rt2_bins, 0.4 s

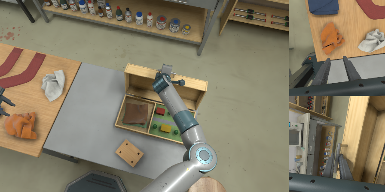R 858 -318 287, 71 0 -71, -71 1 -71, 15. L 439 414 286, 0 0 -100, 100 0 0, 44. Base. Camera 268 -339 1265, 39 10 -92, 25 -97 0

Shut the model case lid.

0 128 127 128 128 129 128 236 128 128 128 128 128 128 168 128 128 128
